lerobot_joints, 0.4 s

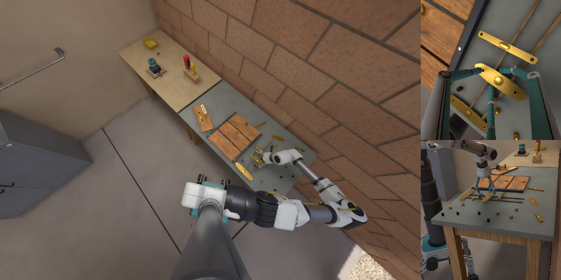R joints 23 81 -54 114 -103 50 -26, 372 -300 19, 18 25 -95, -54 -78 -31, 48, tips 0 -30 200, 26 15 200, -27 16 199. Torso joints 465. Base. Camera 31 0 1124, 35 8 -93, 21 -98 -1
{"j1.pos": 23.3, "j2.pos": 81.3, "j3.pos": -53.9, "j4.pos": 113.9, "j5.pos": -103.3, "j6.pos": 49.7, "j7.pos": -25.8, "grip.pos": 28, "thumb_x.pos": 0.0, "thumb_y.pos": -30.4, "thumb_z.pos": 199.7, "index_x.pos": 25.9, "index_y.pos": 14.9, "index_z.pos": 199.9, "middle_x.pos": -27.0, "middle_y.pos": 15.8, "middle_z.pos": 199.4, "t1.pos": 464.7, "forward.pos": 0.0, "left.pos": 0.0, "turn_left.pos": 0.0}

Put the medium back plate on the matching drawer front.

{"j1.pos": 23.3, "j2.pos": 81.3, "j3.pos": -53.9, "j4.pos": 113.9, "j5.pos": -103.3, "j6.pos": 49.7, "j7.pos": -25.8, "grip.pos": 23, "thumb_x.pos": 0.0, "thumb_y.pos": -22.2, "thumb_z.pos": 199.7, "index_x.pos": 23.5, "index_y.pos": 13.0, "index_z.pos": 200.0, "middle_x.pos": -25.2, "middle_y.pos": 14.8, "middle_z.pos": 199.6, "t1.pos": 464.7, "forward.pos": 0.1, "left.pos": 0.0, "turn_left.pos": 0.0}
